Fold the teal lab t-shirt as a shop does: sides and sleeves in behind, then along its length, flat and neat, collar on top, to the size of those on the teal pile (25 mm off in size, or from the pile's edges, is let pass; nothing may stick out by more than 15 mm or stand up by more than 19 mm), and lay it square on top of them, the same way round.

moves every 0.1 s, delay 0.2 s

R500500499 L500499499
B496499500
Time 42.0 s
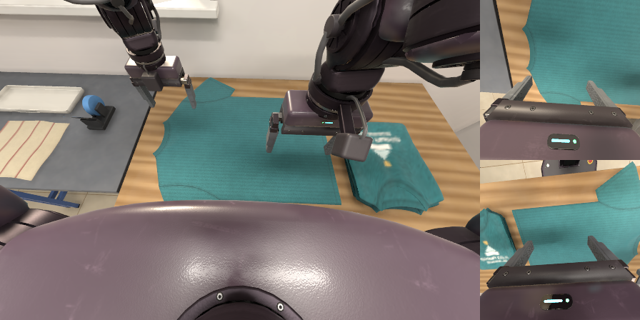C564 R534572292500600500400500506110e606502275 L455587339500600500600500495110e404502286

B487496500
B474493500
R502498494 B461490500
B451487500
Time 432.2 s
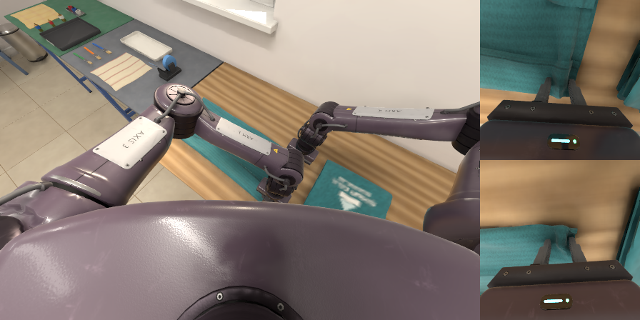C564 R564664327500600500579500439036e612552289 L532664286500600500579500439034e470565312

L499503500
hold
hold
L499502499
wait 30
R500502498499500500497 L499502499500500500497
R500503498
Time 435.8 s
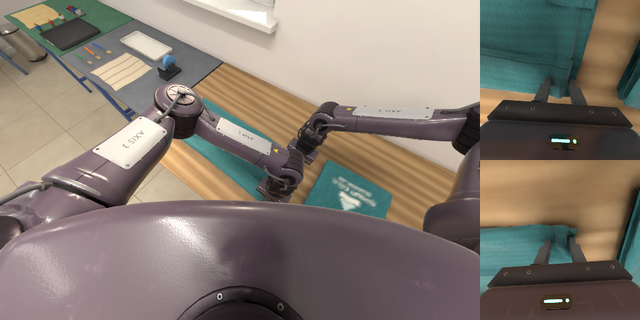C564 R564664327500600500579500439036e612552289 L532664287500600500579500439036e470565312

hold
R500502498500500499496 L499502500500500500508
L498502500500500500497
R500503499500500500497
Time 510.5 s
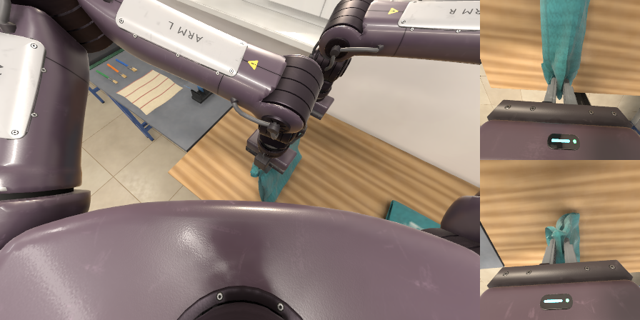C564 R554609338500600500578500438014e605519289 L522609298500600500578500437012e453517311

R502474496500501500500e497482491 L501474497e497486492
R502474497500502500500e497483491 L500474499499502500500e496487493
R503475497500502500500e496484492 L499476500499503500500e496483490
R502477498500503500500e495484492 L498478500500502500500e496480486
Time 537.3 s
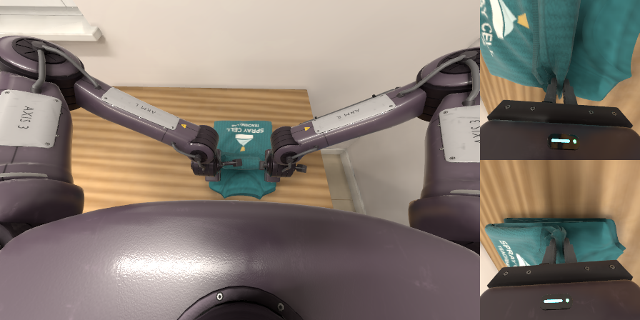C564 R532652318501592539497539408014e591544304 L481652319502592539498539408012e421545313

R500498500 L500499499
hold
L500499500
R500499499
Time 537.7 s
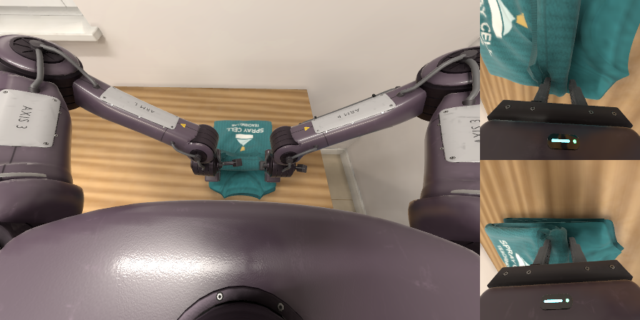C564 R532651318502592538497538408036e591544304 L480651319502593537497537407036e421544313

R500499499
hold
hold
hold
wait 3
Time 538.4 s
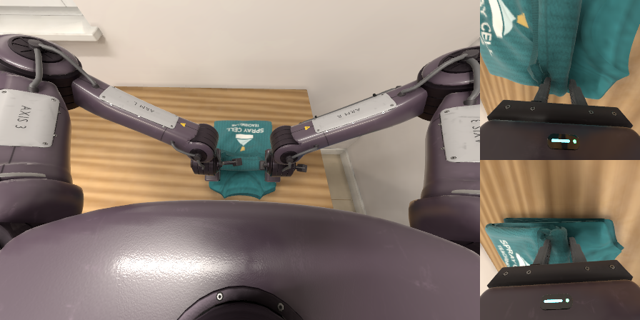C564 R532651318502592538497538408036e591544304 L480651319502593537497537407036e421544313

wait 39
R500498498 L500498499
R500496497 L500496498
R500493497 L500495497
R500491496 L500495496
R500487493 L500493495
R500483492 L500491495
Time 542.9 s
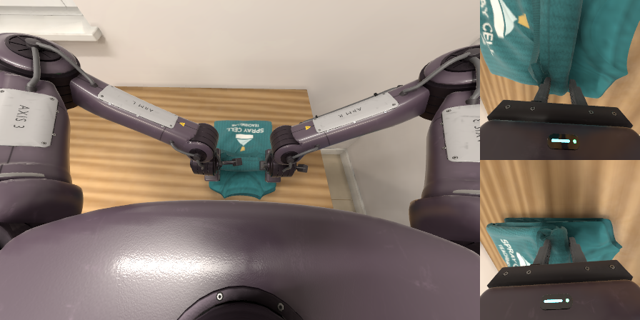C564 R532650317502592538497538408036e592543304 L480650318502593537497537407036e421543313

R499481492 L500488494
R499482492499500500500 L500487493
R500488494498500500500 L500487494
R500495497497500500497 L500487495
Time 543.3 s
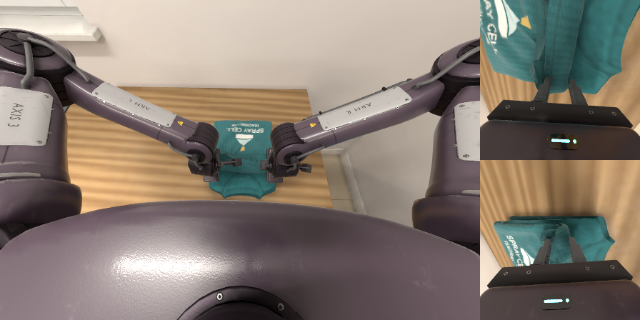C564 R532643314502592538497538408036e592540303 L480646316502593537497537407036e420542313

R500499499495500500500 L500488496
R500500499494500500500 L500491497500501500506
R500500500493500500500 L501495498499506501500
R499500501493501500500e503495498 L502498499498511503513
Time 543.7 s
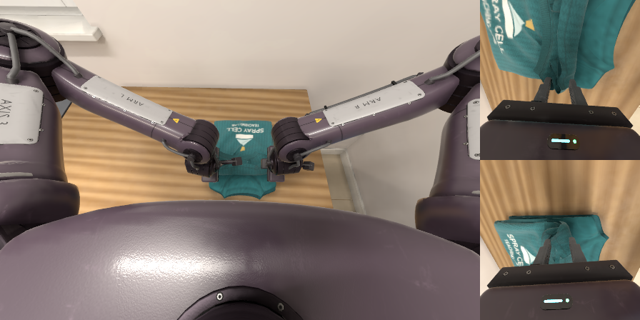C564 R532640313501594533497533406036e594538303 L480641315502593537497537407036e420539313

R499500503493501500495 L502500501497515503500e495495497
R500499504494500500500 L503500502497517503511
R500500506494500500495 L504500504497518503500
R500500507493500500500 L506500506497518503506
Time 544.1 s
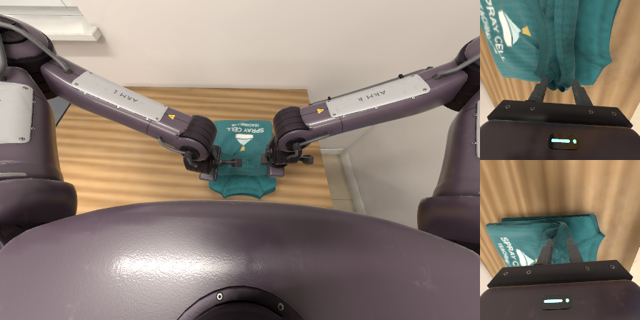C564 R532640314502597523496523403028e595536302 L481640315504594534482534408049e418536312

R500500508493500500497 L507500508497518504500
R500500510493500501500 L508500509496518504507
R500500512493500501497 L509500511496518503500
R500499513494501500495 L510500513497518503506e507494502
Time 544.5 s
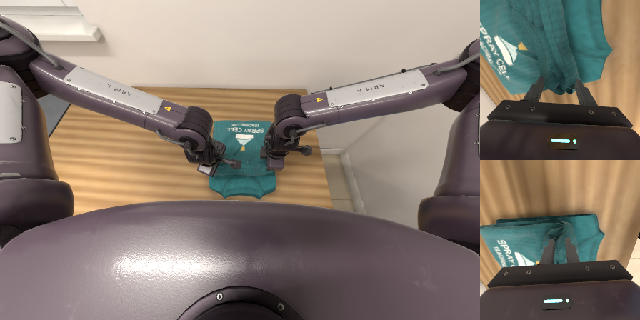C564 R532640317501599513496513401020e595536301 L483640318507596528456528415062e416535311

R500499513495501500500 L510500515497518503500
R500500512495500500500 L512500516497517503507
R500500509496500500500 L513500518497517503500
R501500506498500500500 L513501519496518504506
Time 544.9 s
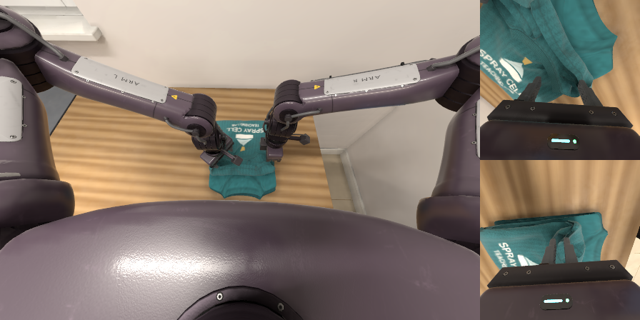C564 R532640323501600503495503400015e594537302 L488640323509598520432520429075e419533311

R501499503 L514501521496518504500
L515501523497518503506
L515501524497518503500
L515502526497518503506e531499506
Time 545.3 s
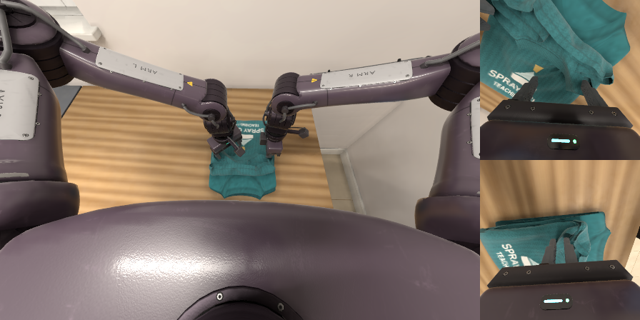C564 R532641326500600499495499400015e593537303 L493641331507599513417513447088e427532314

L516502527497517503500
L516501528497516503505
L515502527497516503500
L514502525498514503504
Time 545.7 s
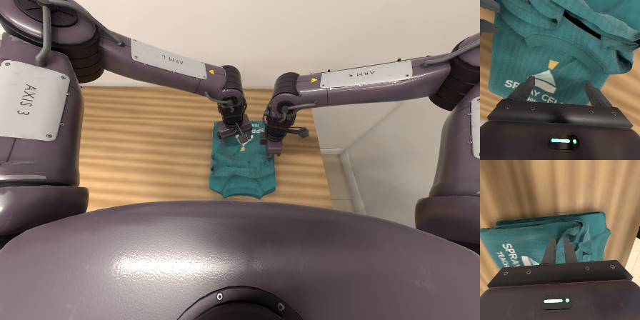C564 R532640326501600499495499400015e593537303 L501642344505600505404506474100e440532316

L512501522499512502500
L509500519499510501500e524516500
L506501513499507501500e518517500
L504501508499504501500e516512499
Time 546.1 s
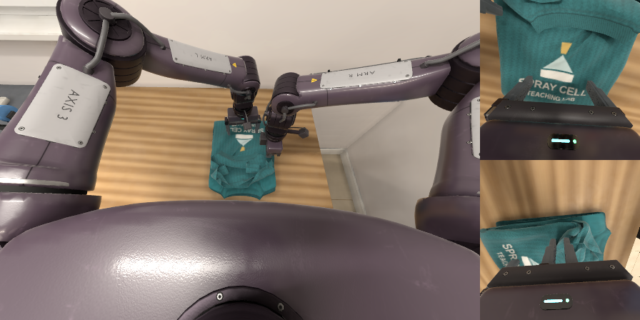C564 R532641326500600499495499400015e592537302 L507643356501600500400501496109e454534316

L502500504500502501500
hold
hold
hold
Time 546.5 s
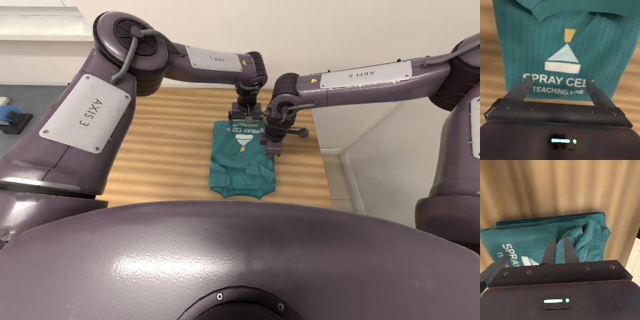C564 R532641326500600499495499400015e592537302 L510644360499600498400499503109e460539316

hold
R499500499
L498499499
R498500499
R498500499
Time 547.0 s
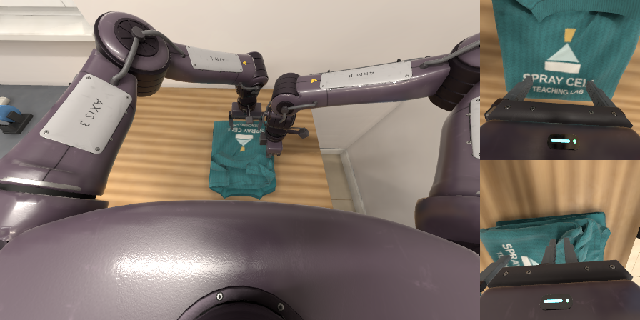C564 R532641326500600499495499400015e592537303 L510644360499600499400499503109e460539316

hold
L499499498
hold
R500499498500499500500
R499499498500497500500 L498499499
R499499498501495499505 L497500500
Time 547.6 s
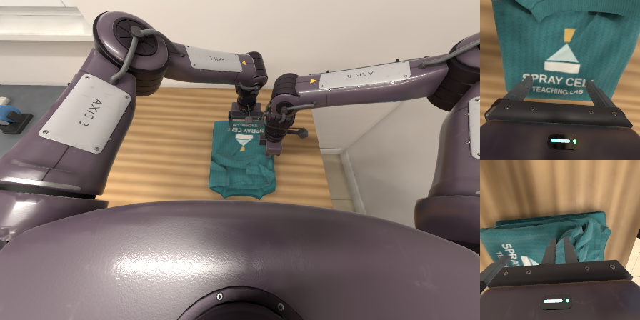C564 R532641326500600499495499400015e592537303 L510644360499600499400499503109e460539316

R498499497501492499500 L497500501499500499500
R498499496501489499511 L497500502
R497498496502488499500 L496500502499500500500
R497498496502486499506 L496501502499500500500
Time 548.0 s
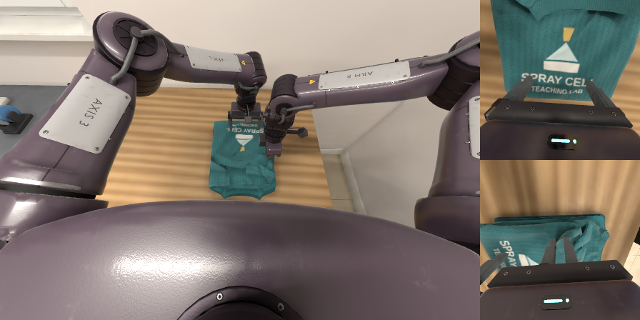C564 R531641326501600500503500400021e592537303 L509644361499600498400500503109e460539316

R496498496502484499500 L497501502499500500500e504511500
R495498497502484499507e493494502 L497501502499500500500
R494499497502484499500e493492502 L496501501498500500500
R494499498502483499507 L497501501
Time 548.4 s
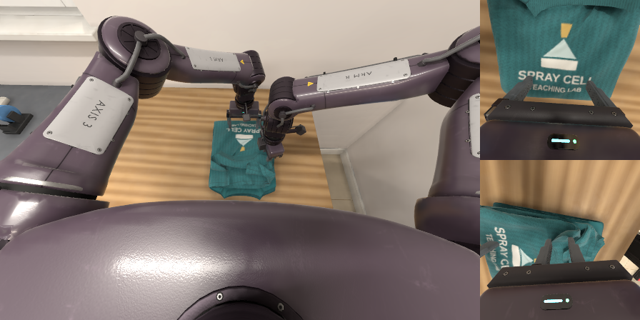C564 R530640324502600503525502403032e590535303 L508644363500600497400500503109e460541316

R494499498502483499500 L498502500499500499500
R493499498503483499508 L498502499
R492499498503483499500 L498502499499499500500
R492499499502483499507 L499502499
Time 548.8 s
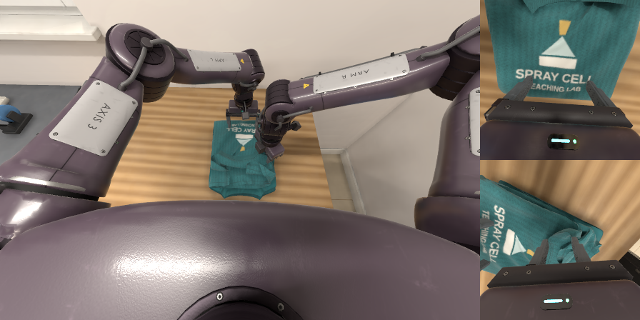C564 R528640324503600506549504413046e587532304 L507645363500600494400500503109e461543316

R492499500502484499500 L500502498
R492499500502484499507 L499503498
R491499499502483499500 L499503499
R491499499502484498507 L499503499
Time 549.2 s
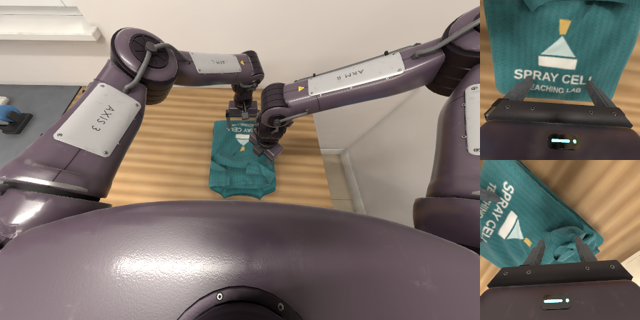C564 R525640324502599511570506428061e585531305 L507646364500600493400500503109e462544316

R491499500502485498500 L499503498
R490499501502486498507e488495503 L499504498e503510499
R490500502502486498500 L499504499
R489500503502487498508 L498504498
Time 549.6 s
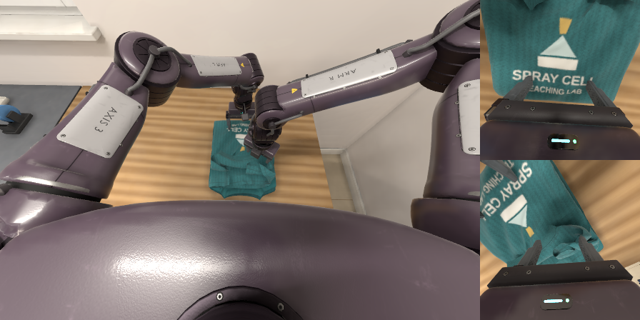C564 R521640324501599514585506448075e581530306 L507648364500600493400500503109e463545316

R488500503502487498500 L499504498
R486500503502487498507 L499503498
R486501504502488498500 L499503498
R486501505501488498507 L499502498
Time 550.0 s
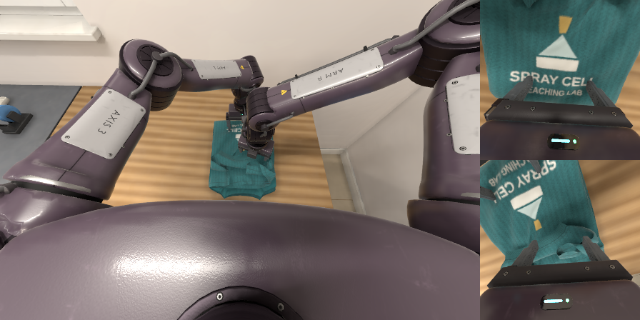C564 R516640326501599517594504467090e575528307 L507651364500600493400500503109e463548315

R486501505501488498500 L499502498
R488500504502490498504
R490500504502491498500
R492500503501493499500 L500499499
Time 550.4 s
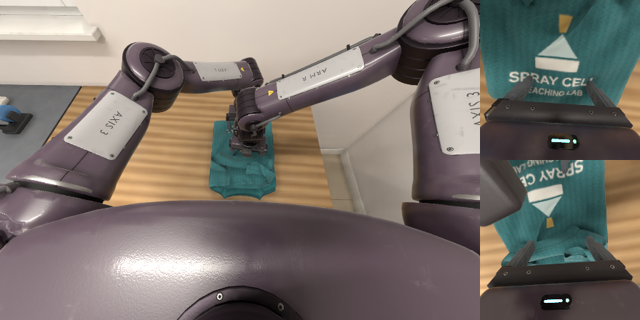C564 R510641328501598519599501486104e569528308 L507652364500600493400500503109e463549315

R494500502500496499500
R497500500500497500500
hold
R500499499
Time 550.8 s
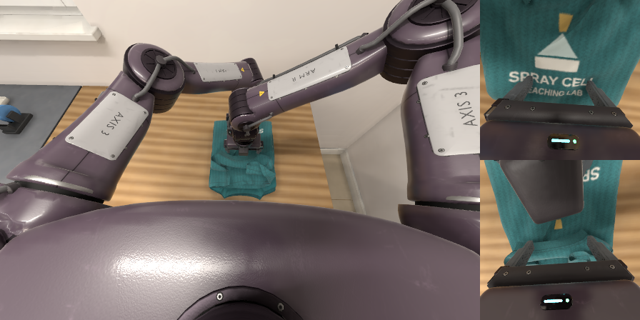C564 R507641330502598520600499496108e564528309 L507652364500600493400500503109e464549315

hold
hold
L499499498
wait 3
R500499499 L499500498
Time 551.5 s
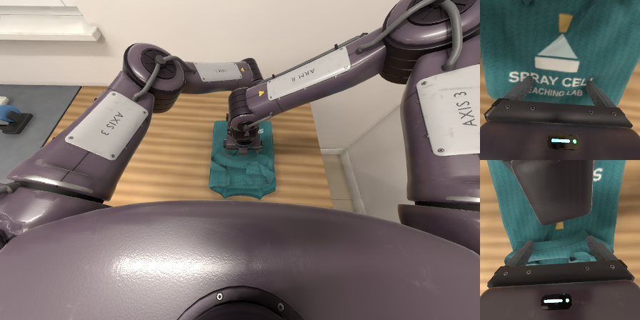C564 R507641330501598520600500498108e565528309 L507652364500600493400500503109e464549315

L499501498
L500502498
L500503498
L499503498
L499502498
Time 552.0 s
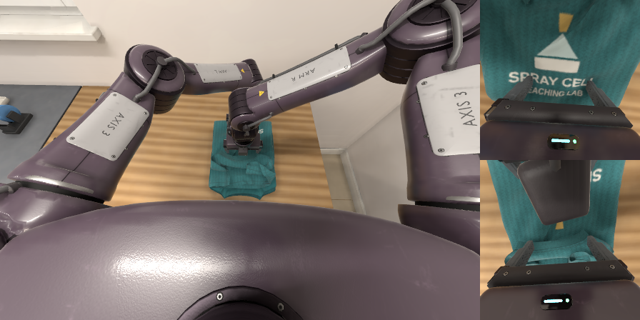C564 R507641330501598520600500498108e565528309 L507653364500600493400500503109e464549315

L500502498
L500503498
hold
hold
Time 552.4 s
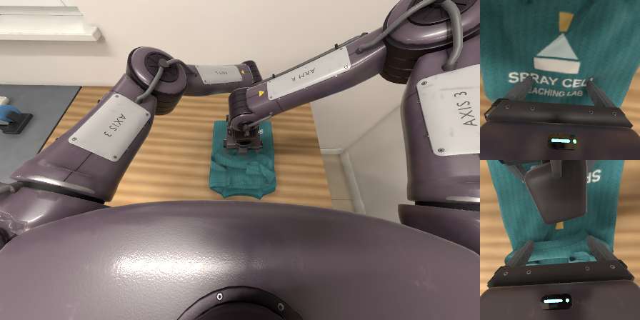C564 R507641330501598520600500498108e565528309 L507654364500600493400500503109e464550315

hold
L499503497
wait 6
L499502498
hold
hold
R500502499
R500506499
R500509499501500499500e494503501
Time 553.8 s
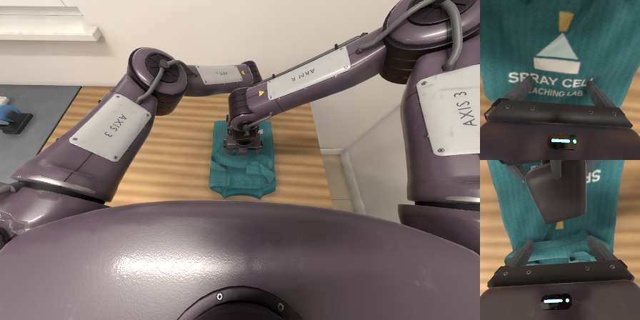C564 R507641330501598520600500498108e565528309 L507654364500600493400500503109e464551315

R500510499
R500511498 L499502497
R500512497
R500512496
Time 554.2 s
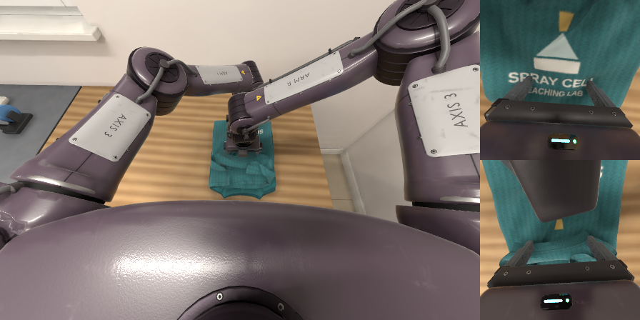C564 R507645330502598521600499498108e563530310 L507654364500600493400500503109e464550315

R500510497499500500500
R500509497
R500507497499500500500
R500503496499500500500
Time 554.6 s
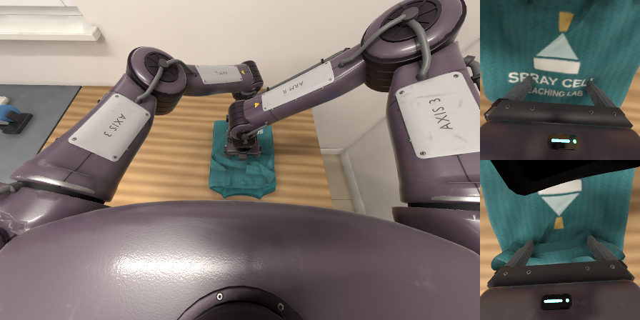C564 R507650329502598520600499498108e562533310 L507654364500600493400500503109e464550315

R500501495499500500500
R500500494498500500500
R500500492498500500500
R500500490497500500500
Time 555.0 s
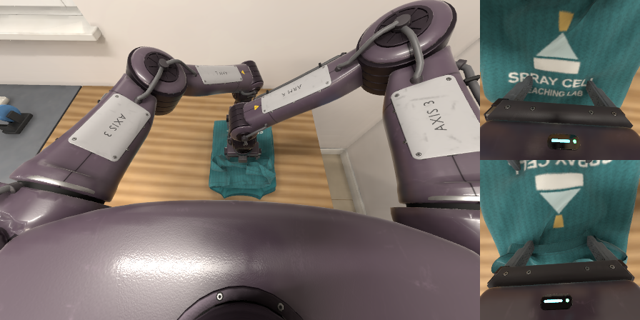C564 R507652328501598519600499498108e561535311 L507654364500600493400500503109e464550315

R500501488496500500500
R499501487496500500500
R499500486496500500500
R500500485496500500500
